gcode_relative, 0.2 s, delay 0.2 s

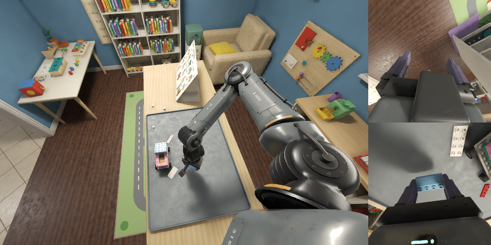R 283 -246 78, 0 0 -100, 98 18 0, 62. L 207 611 97, 0 0 -100, 0 -100 0, 94. Base. Head -55 58. Camera 200 -57 832, 31 -44 -85, -82 -58 0

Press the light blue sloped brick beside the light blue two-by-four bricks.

T1 G91 G1 X23.9 Y1.3 Z25.8 A-0.2 B0.2 C-17.4 S52.3
